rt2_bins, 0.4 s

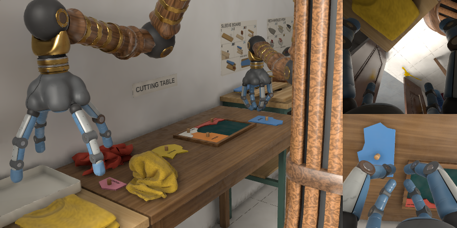R 443 -571 87, 0 0 -100, 63 77 0, 32, tips 0 -26 179, 26 0 179, 0 26 179, -26 0 179. L 302 515 242, 0 0 -100, 0 -100 0, 195, tips 0 110 179, 110 0 179, 0 -110 179, -110 0 179. Base. Camera -351 898 514, 65 -72 -26, -75 -66 -6

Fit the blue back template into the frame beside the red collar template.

0 119 87 123 129 128 128 214 128 128 128 128 128 128 128 128 128 128 128 128 128 128 128 128 128 128 0 128 128 128 128 128 128 128 128 128 128 128 128 128 128 128
